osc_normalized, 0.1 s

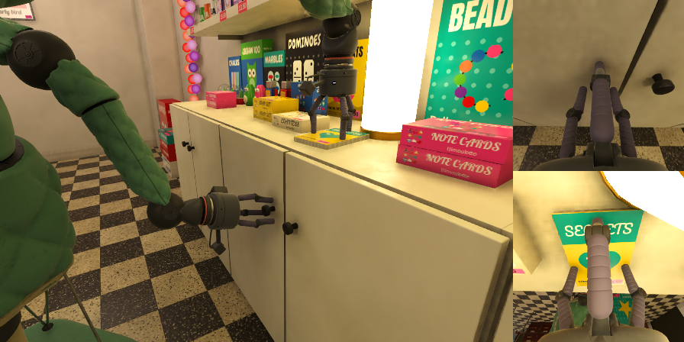R 501 -627 336, 0 0 -100, -14 -99 0, 90. L 406 -474 153, 68 -68 -28, -52 -71 48, 46. Camera -205 -654 490, 89 29 -34, 30 -95 -4

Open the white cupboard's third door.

[0.000, 0.000, 0.000, 0.000, 0.000, 0.000, -0.72, 0.002, -0.003, -0.001, 0.000, 0.000, 0.000, 0.89]
